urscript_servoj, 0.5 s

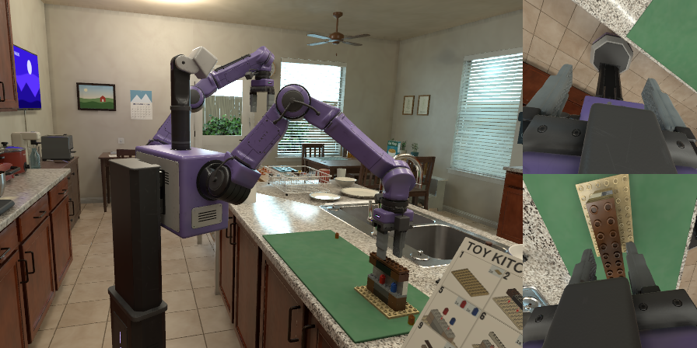R joints 157 20 -49 99 23 -60 73, 352 -599 151, 0 0 -100, -92 39 0, 42. L joints 154 -3 33 38 57 -159 96, 481 94 526, 0 0 -100, 0 -100 0, 94. Torso joints 809. Base. Camera -520 -1046 523, 65 74 -18, 75 -66 3
servoj([2.7362, 0.3539, -0.8586, 1.7230, 0.3998, -1.0461, 1.2740]) # right
rq_move(142) # right
servoj([2.6819, -0.0599, 0.5796, 0.6711, 0.9950, -2.7785, 1.6673]) # left
rq_move(0) # left
set_torso([0.809])
set_base([0.000, 0.000, 0.0000])

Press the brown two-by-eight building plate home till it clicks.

servoj([2.7341, 0.3568, -0.8583, 1.7185, 0.4003, -1.0485, 1.2746]) # right
rq_move(254) # right
servoj([2.6805, -0.0614, 0.5794, 0.6685, 0.9975, -2.7811, 1.6698]) # left
set_base([0.000, 0.000, -0.0001])
